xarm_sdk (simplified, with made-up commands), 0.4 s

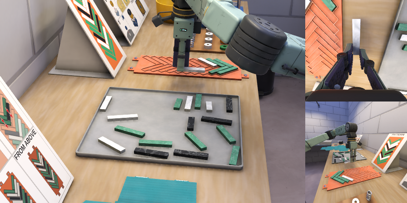R 669 -133 61, 4 -8 -100, -8 99 -8, 14. Base. Camera 564 1111 586, 13 -88 -46, -99 -15 1
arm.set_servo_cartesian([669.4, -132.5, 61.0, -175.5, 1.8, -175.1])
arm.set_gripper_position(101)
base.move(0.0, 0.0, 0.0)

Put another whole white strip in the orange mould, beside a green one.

arm.set_servo_cartesian([615.9, -187.2, 52.6, -173.0, 2.1, -139.9])
arm.set_gripper_position(3)
